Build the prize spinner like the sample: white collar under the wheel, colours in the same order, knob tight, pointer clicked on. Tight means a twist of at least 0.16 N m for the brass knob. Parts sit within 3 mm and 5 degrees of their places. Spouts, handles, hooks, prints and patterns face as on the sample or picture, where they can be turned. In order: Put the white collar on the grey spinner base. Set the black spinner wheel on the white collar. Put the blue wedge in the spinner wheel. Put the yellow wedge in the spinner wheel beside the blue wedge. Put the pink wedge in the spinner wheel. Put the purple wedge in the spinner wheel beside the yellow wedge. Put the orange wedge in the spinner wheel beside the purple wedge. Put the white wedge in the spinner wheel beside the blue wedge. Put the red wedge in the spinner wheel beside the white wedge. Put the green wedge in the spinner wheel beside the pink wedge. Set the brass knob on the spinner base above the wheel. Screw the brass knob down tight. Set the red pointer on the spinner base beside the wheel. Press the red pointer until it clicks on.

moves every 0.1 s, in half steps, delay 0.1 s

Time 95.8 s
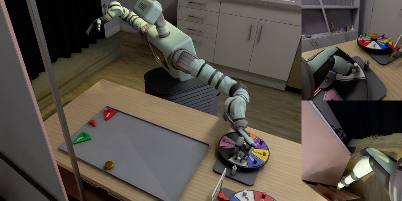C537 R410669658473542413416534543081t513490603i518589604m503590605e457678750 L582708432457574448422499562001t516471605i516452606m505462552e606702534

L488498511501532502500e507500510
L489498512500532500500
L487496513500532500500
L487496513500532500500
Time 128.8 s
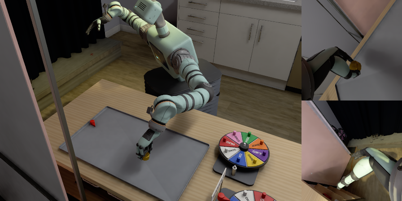C537 R410669658473542413416534543081t513490603i518589604m503590605e457678750 L494700432500600500567501574015t513480604i513441605m505464554e558677501

L609486501500486500500
L612488504502486499500
L609490515502486499500
L607492526501486497500
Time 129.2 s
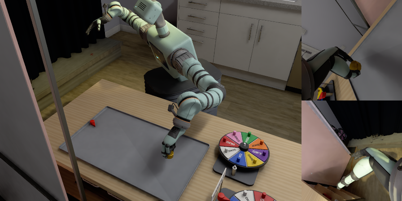C537 R410669658473542413416534543081t513490603i518589604m503590605e457678750 L520698432499600500559501581016t513480604i513441605m505463553e575685506

L605494537501486497500
L603496544502486499500
L604496545502486499500
L603496541502486499500
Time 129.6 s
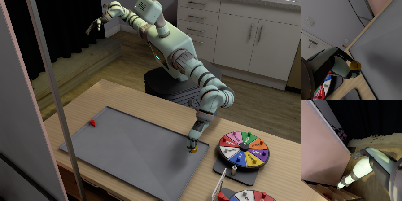C537 R410669658473542413416534543081t513490603i518589604m503590605e457678750 L543697439499600499551501586016t513480604i513441605m505463553e588693514

L606496534502486499500
L608494528502486499500
L607492519500486500500e528512527
L604492514500486500500e522508521
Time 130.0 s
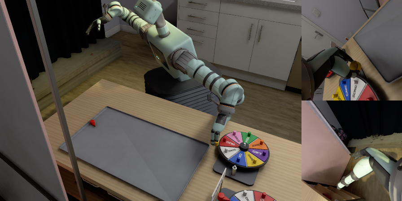C537 R410669658473542413416534543081t513490603i518589604m503590605e457678750 L565696446499600499542501591016t513480604i513441605m505463553e597697521

L596494512502490499500e518504519
L584498510502492499500
L569500509
L555504506
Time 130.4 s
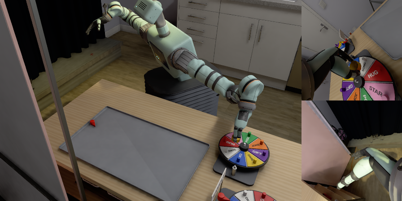C537 R410669658473542413416534543081t513490603i518589604m503590605e457678750 L585695448499600500535501594016t513480604i513441605m505463553e600697525

L534506504
L517510503
L507506503
hold
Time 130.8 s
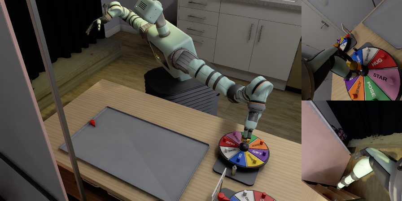C537 R410669658473542413416534543081t513490603i518589604m503590605e457678750 L591697448499600500535500594016t513480604i513441605m505463553e601698526

L502496503
hold
hold
L499500503499500498500
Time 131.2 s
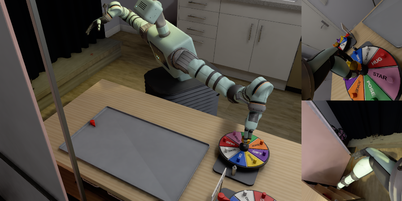C537 R410669658473542413416534543081t513490603i518589604m503590605e457678750 L591697448500600500535500594016t513480604i513441605m505463553e601698526

L498506501
L498508501
L501506502
L502504503
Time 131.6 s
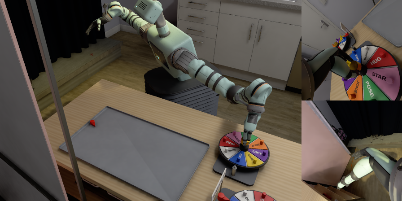C537 R410669658473542413416534543081t513490603i518589604m503590605e457678750 L591700448500600500535500594016t513480604i513441605m505463553e601700526

L502504503
L501504502
L501502502
L501502502
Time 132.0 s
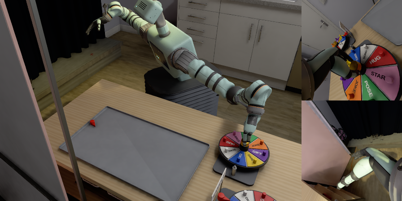C537 R410669658473542413416534543081t513490603i518589604m503590605e457678750 L591701448500600500535500594016t513480604i513441605m505463553e601701527

L501502502t503488497
hold
L501498502
hold
hold
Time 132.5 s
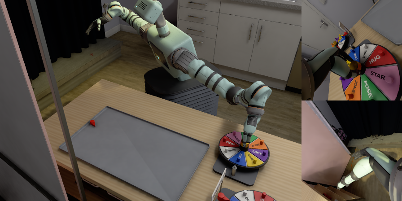C537 R410669658473542413416534543081t513490603i518589604m503590605e457678750 L591702448500600499535500594016t514480604i513441605m505463553e601702527

L501498502500542500500e487494485
L501498502502584499500t501490498i501509498
L501498502502600499500t499497500i500503500
L502498503500594500500t499501500i501500500
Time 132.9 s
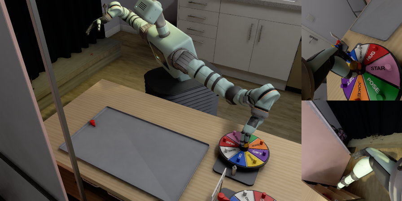C537 R410669658473542413416534543081t513490603i518589604m503590605e457678750 L591702448500600500576499565016t515481604i513441605m505463553e597695521

L502498503498558501500t499501500i501499500
L501498502500512500500t499502500i501499500e492494491
L501496502502456499500t499503500i500498500
L502496503502412499500t499503500i500497500e528566541
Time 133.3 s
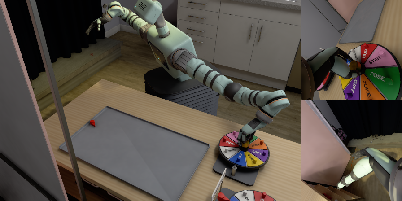C537 R410669658473542413416534543081t513490603i518589604m503590605e457678750 L591702448500600501583499556019t514483605i514439605m505463553e596692520

L501496504500394500500
L499498503498392501500t500502500i500499500m500500501e524542539
L499498503498392501500e519520528
L498496501500392500500t500501500m500501503
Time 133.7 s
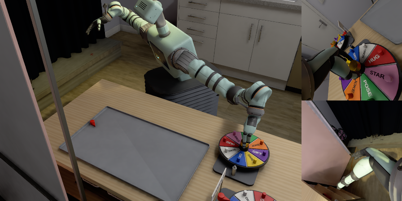C537 R410669658473542413416534543081t513490603i518589604m503590605e457678750 L591702448500600501516499599023t514485605i514437605m505463553e602702529

L501496502500392500500t499501500i499499500m500500505e514472507
L501498502498392501500t499497500i499502500m500501508
L501498502498390501500t499495500i499504500m500500507
L501498502500398500500i500505500
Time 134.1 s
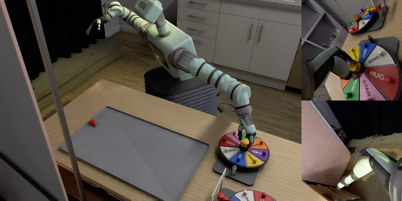C537 R410669658473542413416534543081t513490603i518589604m503590605e457677750 L591703449500600501438499579020t513484605i513438605m505464561e604692528

L501494502498436501500t500495500i500502500
L501494502498478501500t500496500i500500499
Li500505499
L501496502500508500500t501492498i501510498m500500498
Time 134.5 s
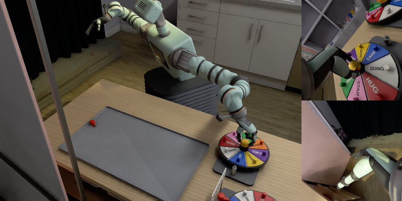C537 R410669658473542413416534543081t513490603i518589604m503590605e457678750 L591702448500600500419500558018t513481605i513438605m505463562e603685525

L501496502500546500500t501493498i501509499m500500497
L501496502501586502500t501495498i501507499
L501496502498606501500t500496499m500500497
L501496502498610501500t499495499m500500497e495560513
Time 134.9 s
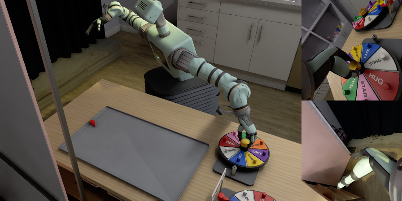C537 R410669658473542413416534543081t513490603i518589604m503590605e457678750 L591702448500600501461499592016t514480604i513440605m505463559e604697529

L502496503500608500500t499493499i501508499
L501496502500608500500t499492498i501509498m500500497e481518486
L501496502500610500500t499491498i501510498
L501496502500610500500t499492498i501508498e475470464
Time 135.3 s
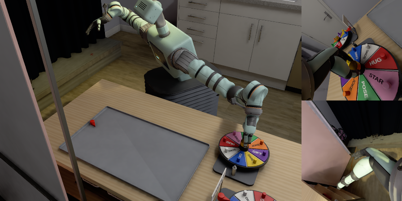C537 R410669658473542413416534543081t513490603i518589604m503590605e457678750 L591703448500600501532499595016t514480604i513441605m505463556e602701528

L502496503497610499500t500497500i500502500m500500501
L501496502497602499500t500501500i500499500
L501496502498562501500i500498500
L501496502500514500500t500502500i501498500
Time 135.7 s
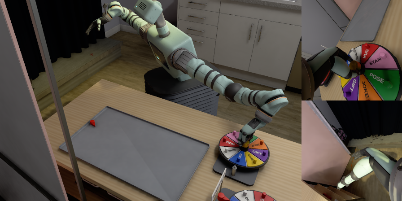C537 R410669658473542413416534543081t513490603i518589604m503590605e457678750 L591703448499600500590501544018t514482604i512439605m505463557e595689518

Re500500500 L501496502501456497500t499502500i500497500e512538518
L502498503501412497500t499503500
L502498503500394500500i500498500m500500501e530562547
L499496503498392501500m500500503
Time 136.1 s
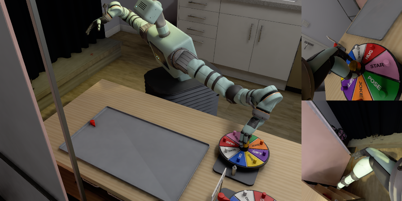C537 R410669658473542413416534543081t513490603i518589604m503590605e457678750 L591703448501600501554499584022t514484604i513437605m505463557e600699525

L499496503498392501500i500499500e523514530
L501498502500392500500t499501500m500500503
L501498502500392500500m500500503e512472504
L501496502498392501500t499497500i500502500m500500503
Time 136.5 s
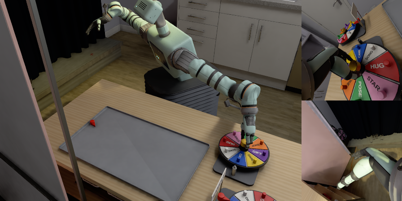C537 R410669658473542413416534543081t513490603i518589604m503590605e457678750 L591703448501600501475499597023t513485604i513436605m505463560e604698530

L501496502498392501500t500495500i500505500
L501496502498398501500t500495500
L501496502498436501500t500496500i500504500
L501496502500478500500t500499500i500499500
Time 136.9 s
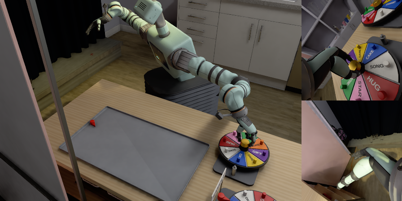C537 R409669658473542413416534543081t513490603i518589604m503590605e457678750 L591703448500600500420500560018t512482604i513438605m505463562e603684526

L501496502500496500500t501496499i501505499m500500499
L501496502498506501500t501491498i501510498m500500497
L501496502499546503500t501487497i501515497
L501496502501588502500i501513497m500500497
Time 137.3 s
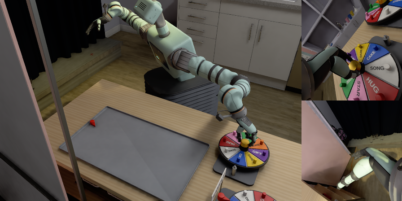C537 R410669658473542413416534543081t513490603i518589604m503590605e457678750 L591703448500600501428499570016t513480604i513440605m505463560e604688527

L501496502500606500500t501487497i502513497m500500497e503576522
L501496502498608501500i502513497
L499496503500610500500m500500497e486540497
L499496503499610498500
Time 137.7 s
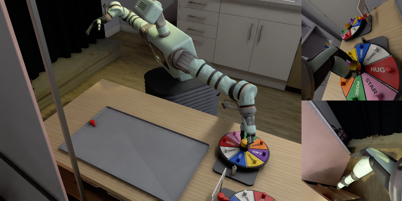C537 R410669658473542413416534543081t513490603i518589604m503590605e457678750 L591703448500600501501499600015t514480604i513440605m505463557e603701529

L501496502498610501500
L501496502500610500500t500490498i501510498m500500498e472474463
L501496502499608498500t500497499i500503499m500499500
L501496502499600498500t500501500i500499500m500500501
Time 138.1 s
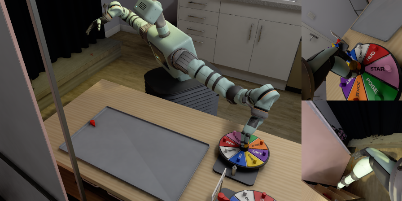C537 R410669658473542413416534543081t513490603i518589604m503590605e457678750 L591703448500600501575500567016t514481604i512441605m505463555e598695522

L499494503500564500500i501498500
Lt499502500i500498500
L502496503499502498500t499502500i500497500
Lt499502500
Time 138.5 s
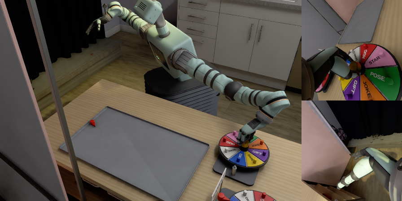C537 R410669658473542413416534543081t513490603i518589604m503590605e457678750 L591702448500600500590500543020t514483604i512438605m505463556e595688518

Li500498500m500500501
L501496502500492500500t499502500m500500503
Re499498498 L501498502500454500500i500499500m500500504e516540520
L501498502500414500500m500500504
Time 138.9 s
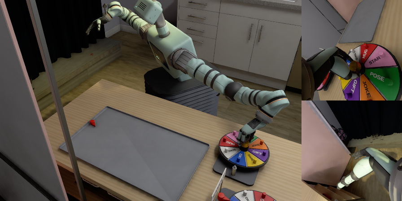C537 R410669658473542413416534543081t513490603i518589604m503590605e457678750 L591703448500600501583499556022t513485604i512436605m505463559e597692520

L502498503500394500500t500501500m500500503e532558546
Re504496502 L502498503500392500500m500500502
L498496501498392501500
L498496501498392501500e520492523
